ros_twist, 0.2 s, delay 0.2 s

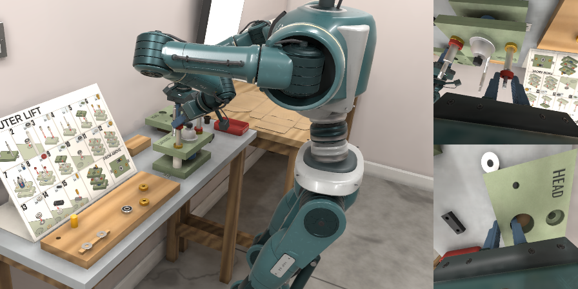R 512 -366 22, 0 -1 -100, 99 -17 0, 23. L 405 -41 152, 68 -25 -69, 34 94 0, 25. Base. Camera -30 1163 687, 23 -88 -43, -96 -28 7

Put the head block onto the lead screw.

right_twist: {linear: {x: 0.000, y: 0.000, z: 0.000}, angular: {x: 0.00, y: 0.00, z: 0.00}}
right_gripper: {position: 0.000}
left_twist: {linear: {x: -0.002, y: 0.001, z: -0.083}, angular: {x: 0.00, y: 0.00, z: 0.00}}
left_gripper: {position: 0.000}
cmd_vel: {linear: {x: 0.000, y: 0.000}, angular: {z: 0.00}}
